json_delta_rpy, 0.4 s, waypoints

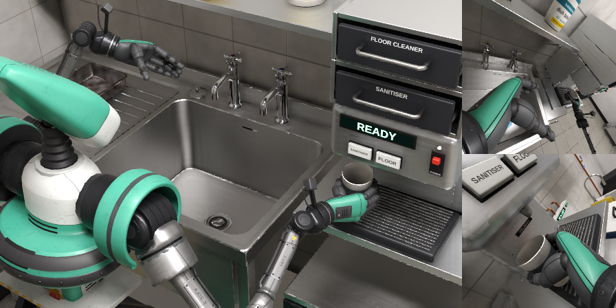R 544 -445 84, 95 29 -10, 29 -96 1, 55, tips 16 12 124, 21 83 125, 4 80 126, -12 80 121, -28 80 109. L 455 69 296, -21 -89 -40, -97 13 21, 96, tips 15 12 123, 21 -106 124, 4 -106 125, -13 -107 122, -28 -104 102. Camera -730 -995 1181, 65 48 -59, 56 -83 -5

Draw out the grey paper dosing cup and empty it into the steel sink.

{"right": {"position": {"x": 48.8, "y": -43.6, "z": -3.0}, "rotation": {"roll": 0.0, "pitch": 0.1, "yaw": -0.3}, "grip": 0.42, "thumb": {"thumb_x": -0.1, "thumb_y": 6.7, "thumb_z": -0.8}, "index": {"index_x": 0.0, "index_y": -2.2, "index_z": 0.0}, "middle": {"middle_x": 0.2, "middle_y": -3.4, "middle_z": -1.2}, "ring": {"ring_x": 0.1, "ring_y": -0.9, "ring_z": -0.1}, "little": {"little_x": 0.0, "little_y": -0.1, "little_z": 0.0}}, "left": {"position": {"x": 0.2, "y": 0.1, "z": -0.1}}}
